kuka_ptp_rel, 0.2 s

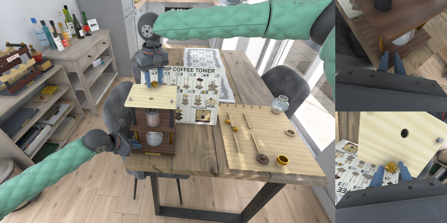R joints 105 29 -101 103 101 -84 -131, 740 -8 294, 0 0 -100, -40 92 -1, 42. L joints 27 47 -48 128 47 -58 7, 623 85 43, 41 -59 -70, -82 -58 0, 16. Torso joints 645. Base. Camera 145 -6 653, 75 -7 -66, -9 -100 0

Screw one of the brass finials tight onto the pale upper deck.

R: PTP_REL {A1 -0.01, A2 -0.01, A3 -0.01, A4 -0.03, A5 0.02, A6 -0.02, A7 -0.14}
